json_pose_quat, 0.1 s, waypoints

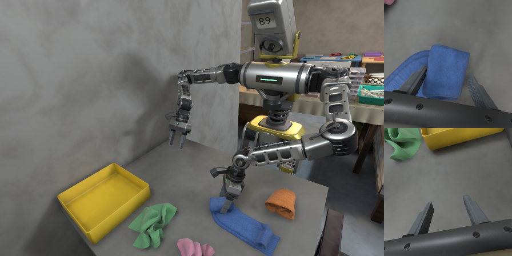R 436 -311 136, 50 4 -86, 7 -100 0, 60. L 504 23 24, 29 -20 -93, -78 -62 -11, 79. Base. Camera 943 330 637, -63 -63 -45, -68 73 -8
{"right": {"position": [0.436, -0.311, 0.136], "rotation": [0.009, -0.965, -0.034, -0.260], "gripper": 0.060}, "left": {"position": [0.504, 0.023, 0.024], "rotation": [0.027, 0.882, -0.435, 0.179], "gripper": 0.079}, "base": [0.000, 0.000, 0.000]}

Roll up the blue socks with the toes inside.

{"right": {"rotation": [0.008, -0.965, -0.028, -0.260]}, "left": {"position": [0.504, 0.023, 0.023], "gripper": 0.075}}
